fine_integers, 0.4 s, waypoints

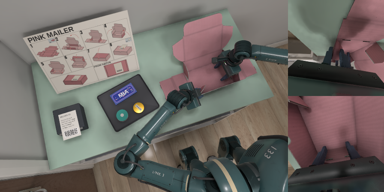R 498 -46 15, -1 9 -100, 100 9 0, 60. L 416 98 41, 19 -69 -70, 98 10 17, 22. Base. Camera 188 422 958, 29 -7 -95, -25 -97 0
49828,-4619,1541,-20678,-22733,-953,6002,41565,9808,4128,16735,17239,-5221,2228,0,0,0

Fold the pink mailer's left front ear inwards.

49734,-4639,38,-20585,-22668,-951,6029,41676,16259,5306,18492,15880,-3547,3562,-1,-1,0
